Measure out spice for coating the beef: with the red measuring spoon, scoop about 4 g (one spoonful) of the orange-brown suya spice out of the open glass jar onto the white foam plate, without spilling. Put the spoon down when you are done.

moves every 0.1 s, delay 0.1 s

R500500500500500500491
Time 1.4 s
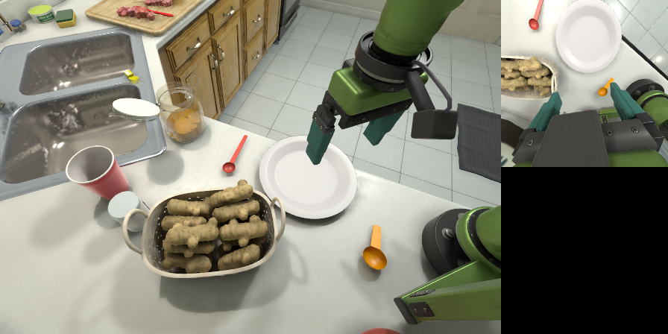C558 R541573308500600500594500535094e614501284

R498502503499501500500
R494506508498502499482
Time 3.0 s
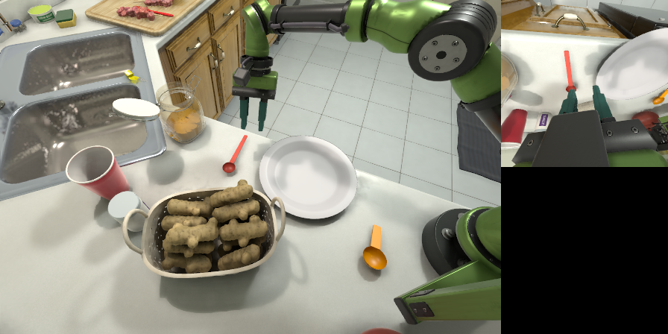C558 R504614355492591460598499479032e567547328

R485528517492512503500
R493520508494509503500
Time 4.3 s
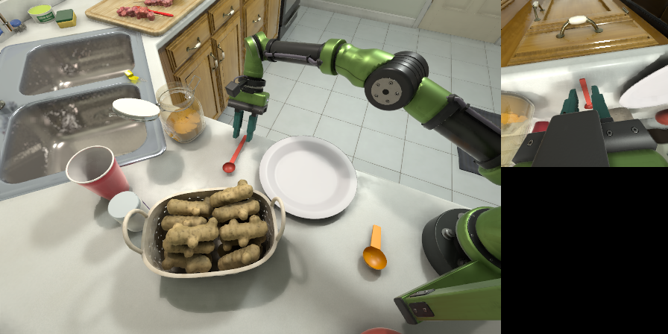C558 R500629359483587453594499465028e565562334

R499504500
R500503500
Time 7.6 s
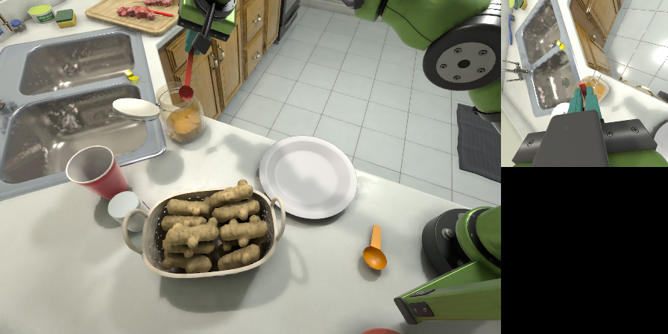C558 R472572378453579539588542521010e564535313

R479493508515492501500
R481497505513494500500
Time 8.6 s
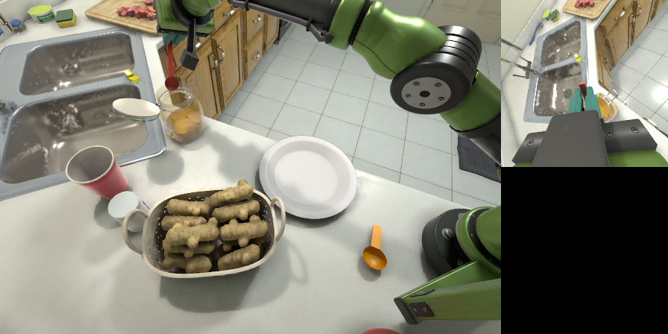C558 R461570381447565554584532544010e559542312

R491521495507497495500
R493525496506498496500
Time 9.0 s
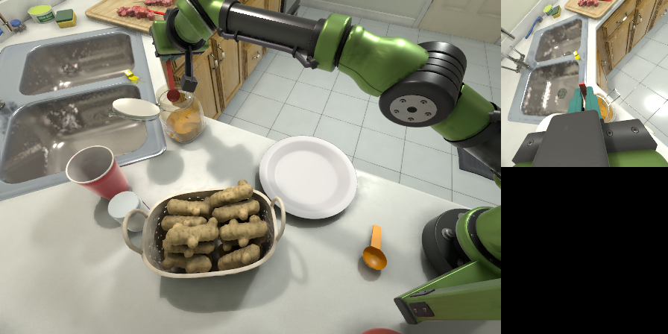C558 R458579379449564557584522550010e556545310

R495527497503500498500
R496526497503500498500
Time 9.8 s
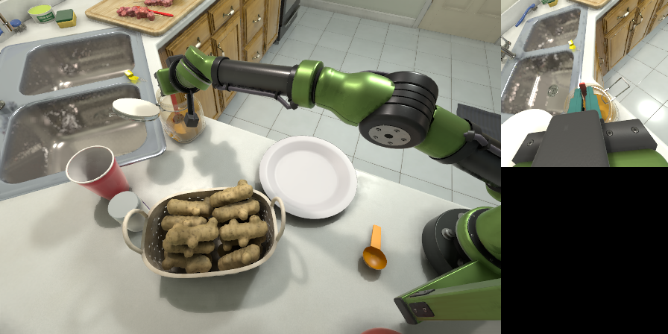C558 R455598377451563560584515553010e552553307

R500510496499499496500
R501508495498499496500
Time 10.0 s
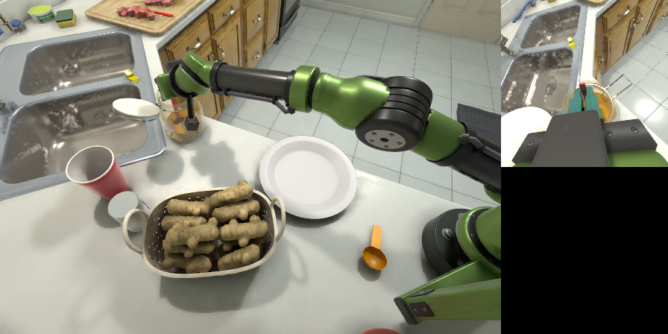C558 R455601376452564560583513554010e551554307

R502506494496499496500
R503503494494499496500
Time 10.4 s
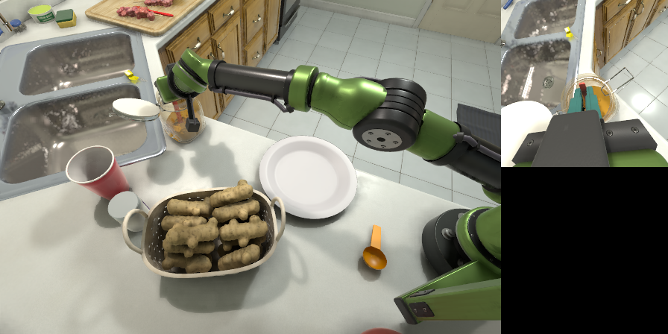C558 R456603374455570555583511554010e551556308

R506494500493503502500
R506491503492504504500
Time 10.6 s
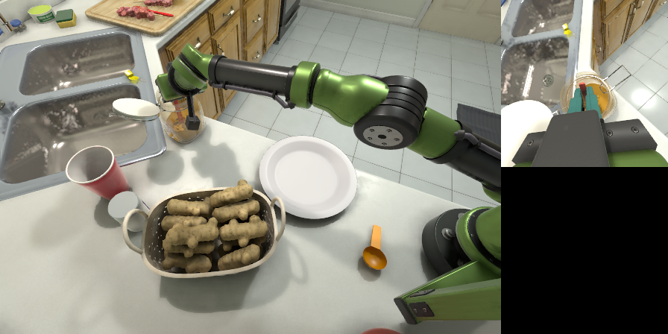C558 R457602374456573552585515551010e552554309

R506490505492506505500
R507490507491507506500
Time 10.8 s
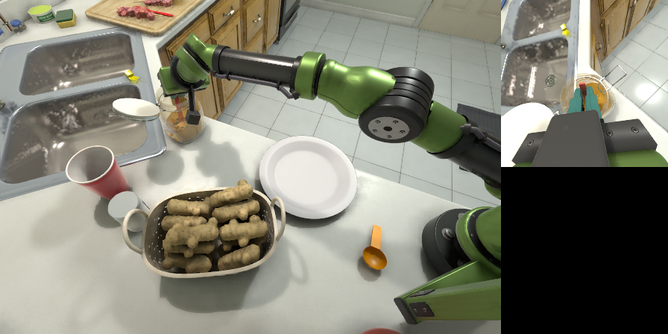C558 R458599375455574549586521546010e553553311

R508490507490507506500
R509490508489508506500
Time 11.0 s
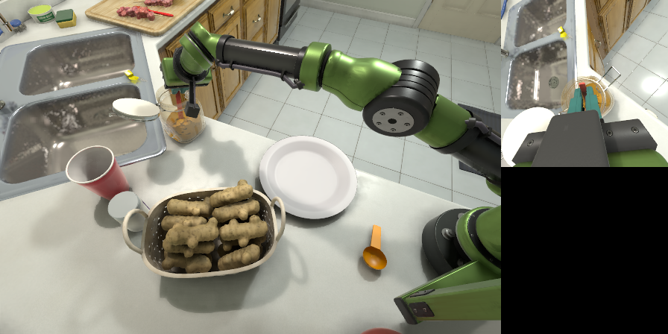C558 R460598376454576547587527541010e554552311

R510489508488509507500
R511490509488510507500
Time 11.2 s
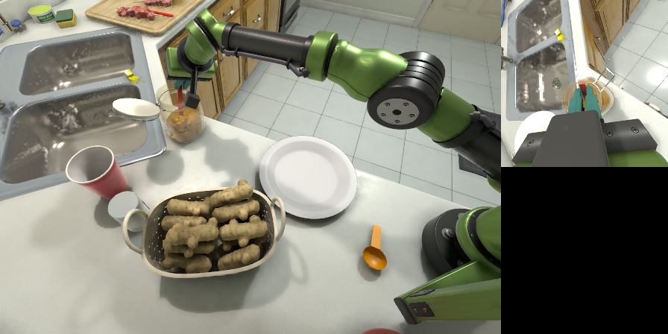C558 R462596378454577544588534533010e555550313

R511491509487510507500
R510491509487510507500
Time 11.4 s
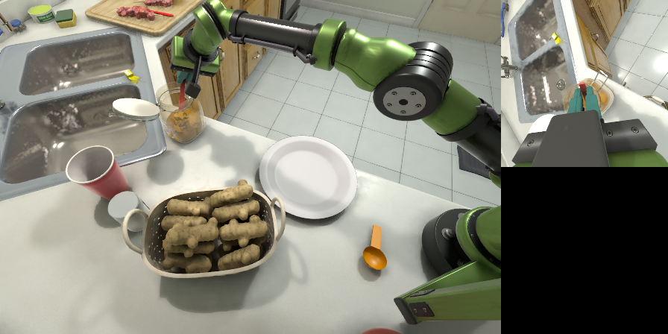C558 R464593379453579540588542523010e557548315

R511491509487511507500
R511491509487511507500
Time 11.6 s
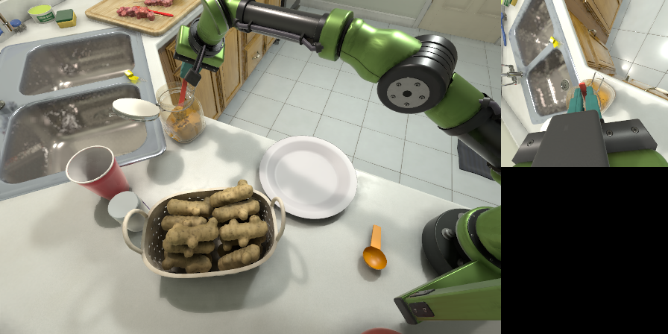C558 R466591381451580536587548511010e559548318

R511490508487510506500
R511488509488510506500
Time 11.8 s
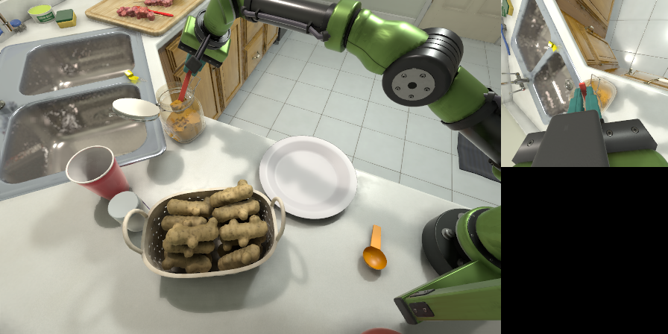C558 R469589383450580532585553499010e561546320

R511487508488511507500
R511487507488510507500
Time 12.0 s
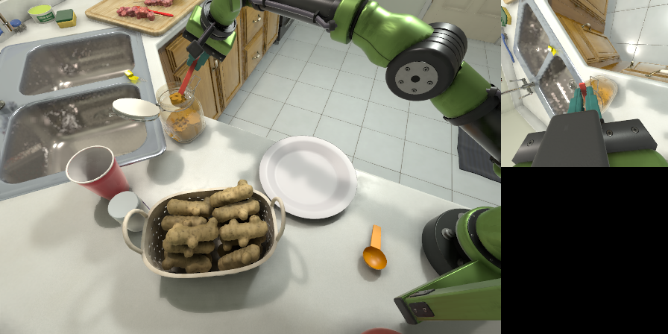C558 R471587385448581528582557488010e563546322

R509489506490508506500
R506493504492506504500
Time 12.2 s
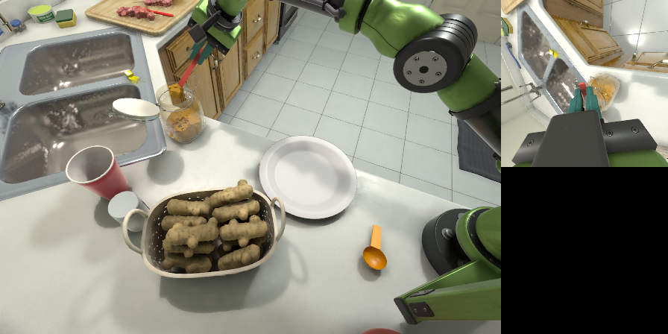C558 R474584387446580525577559477010e565544324

R503497502496504502500
R501499501
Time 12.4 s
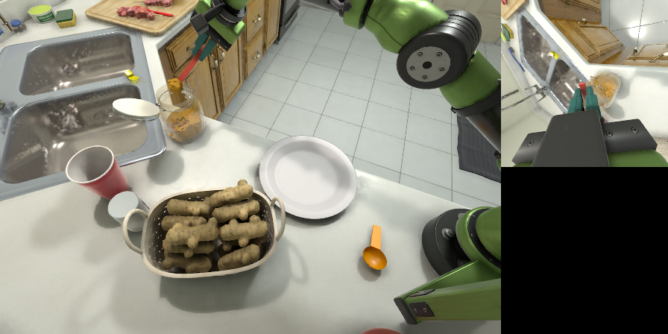C558 R475583387445580523574560470010e566543325

hold
hold
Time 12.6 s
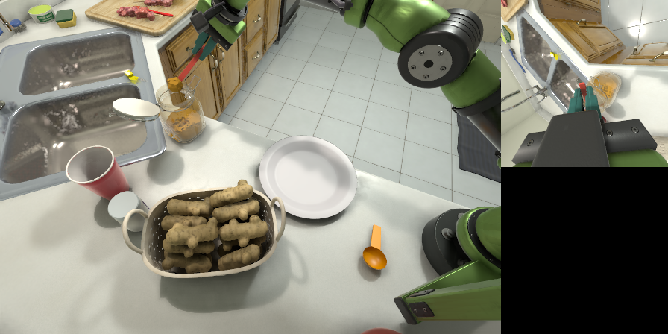C558 R475582387445580524574560470010e566543325

hold
hold
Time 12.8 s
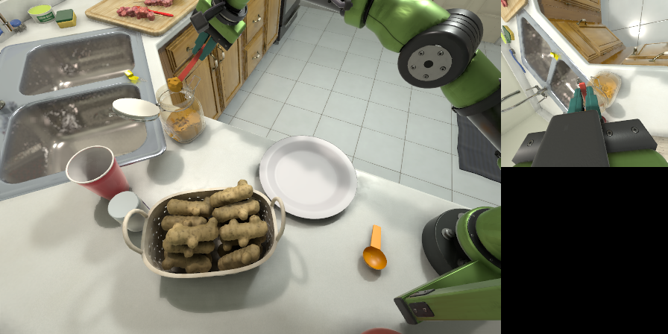C558 R475582388445580524574560470010e566543325

hold
hold
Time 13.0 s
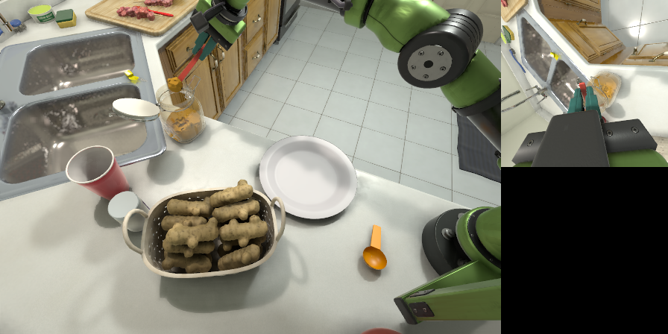C558 R475583388445580524574560470010e566543325

hold
R500500500499500500500
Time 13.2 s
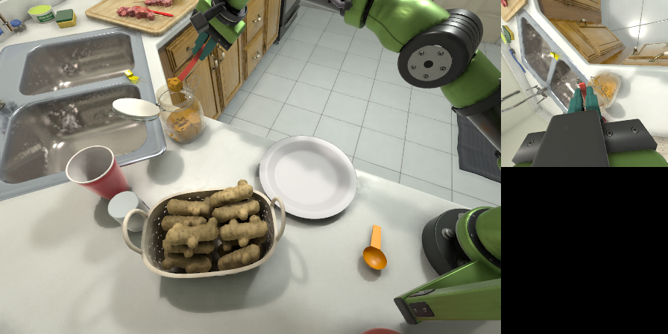C558 R475583388445580524574560470010e566543325

R503500499496502499500
R508501497492505499500
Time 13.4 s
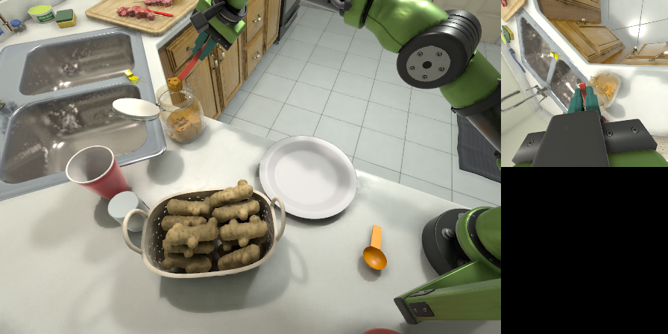C558 R475583387445580523574559469010e566543325

R512503496488508499500
R516505494485509498500
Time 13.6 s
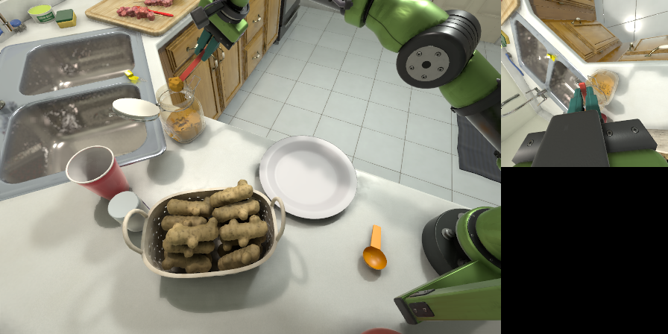C558 R478583386447583518572555458010e567543326

R519506492484508498500
R521507490483507498500
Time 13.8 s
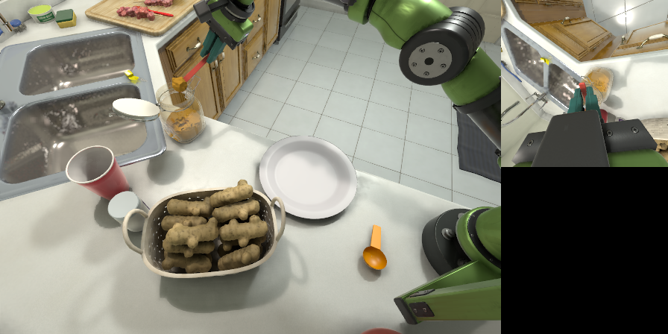C558 R481584385449585513571550450010e568543326

R524510488482507497500
R528512486482505497500
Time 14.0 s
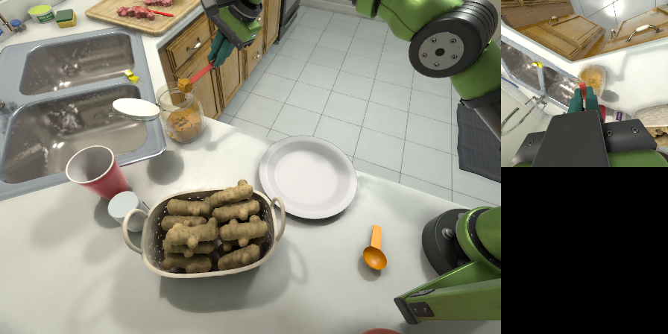C558 R486586383451587505568542440010e570541327

R535514483483503497500
R541516480485502497500
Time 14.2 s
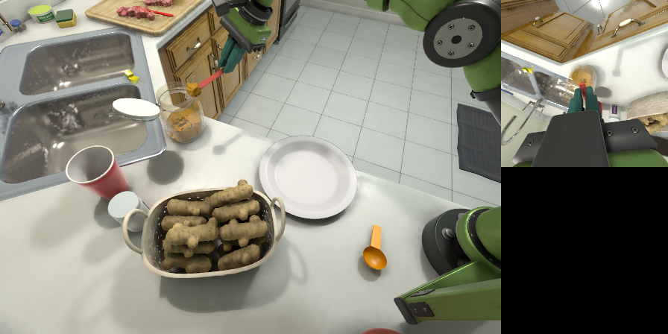C558 R492589380452588495567532433010e573537328

R544516479490500498500
R545515480494497499500
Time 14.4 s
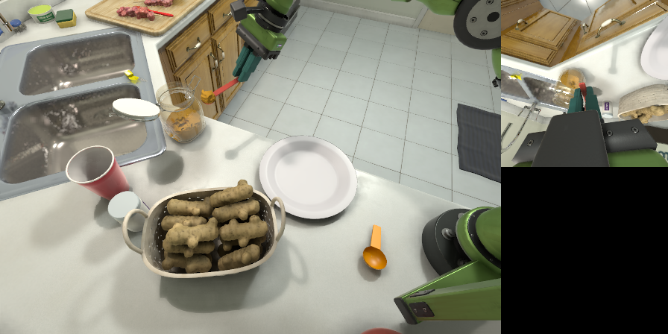C558 R501592375454588487566524429010e578531327

R544515480497496499500
R543515481499496499500
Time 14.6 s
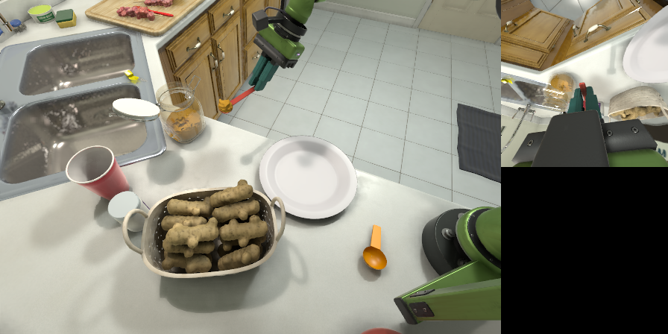C558 R511595371454587483568521430010e585525325

R542515481501495498500
R542515482502494497500
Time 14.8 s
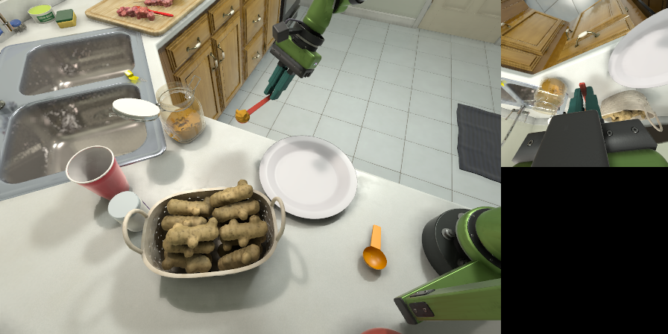C558 R520599367455587481570521432010e590520323

R541514482502494497500
R540513483504493496500
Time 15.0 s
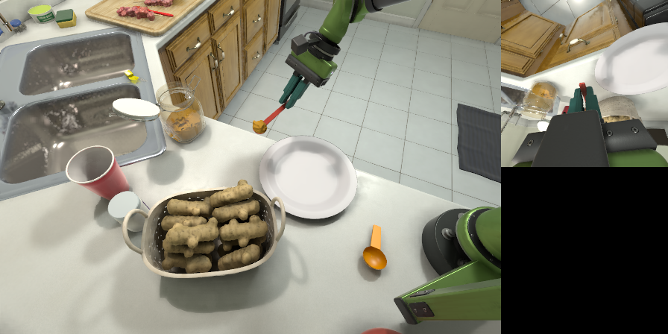C558 R529602362458589481573521435010e595516320

R539512483507493496500
R537511484510493497500
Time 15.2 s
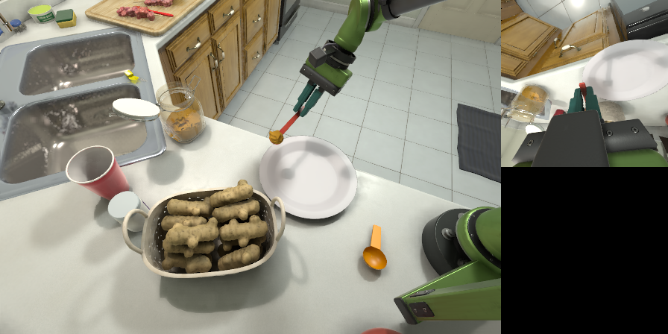C558 R538605359461590482577521440010e599512317

R530508486513492498500
R522505488515492498500
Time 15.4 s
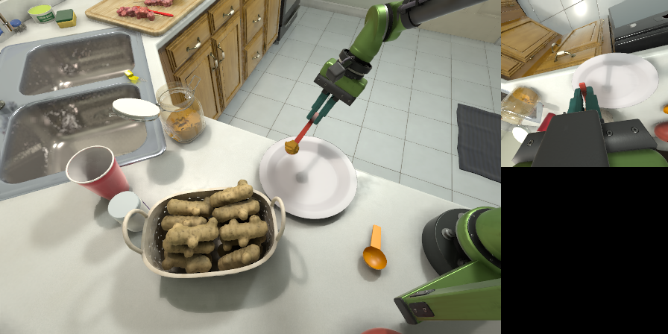C558 R547607354464593490581526448010e604508309

R513502491517493500500
R506501494517493502500
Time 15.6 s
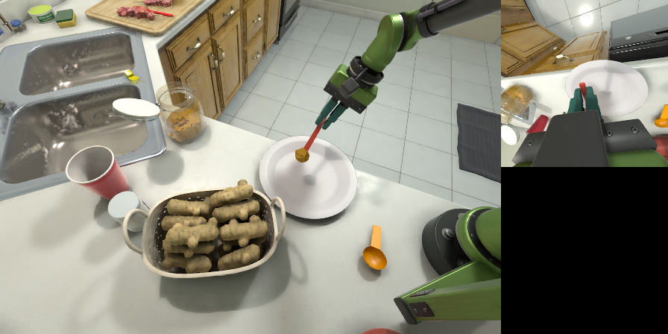C558 R550608353465593497584530454010e605506307

R501502496515493506500
R499503498513493510500
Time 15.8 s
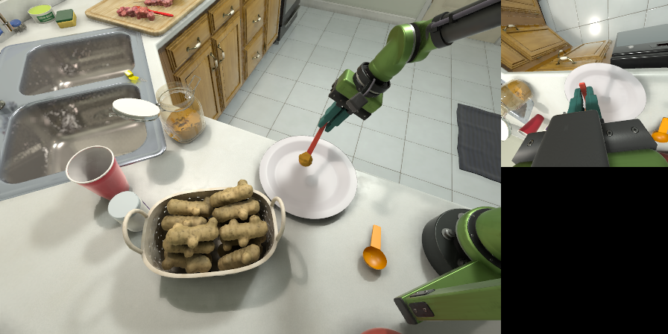C558 R551608352462592507585538463010e608504302

R499502499512494511500
R500501499511494510500
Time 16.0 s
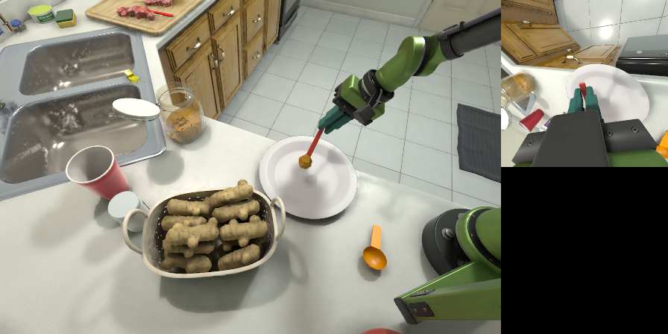C558 R550609351454588513583548472010e610504300

R500501499510494509500e513500506
R500501499509494509500e514501509
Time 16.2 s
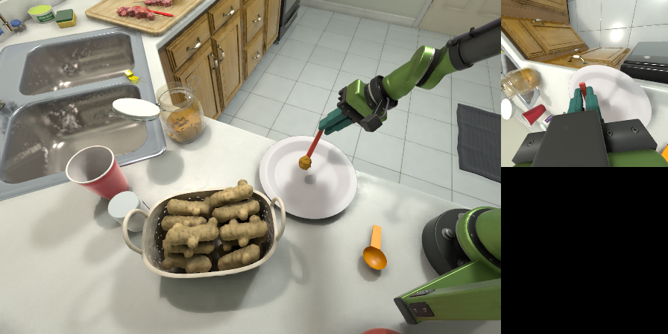C558 R550609351446582519580557481010e614503301

R500501499509495508500e511501508
R498500498509494509500
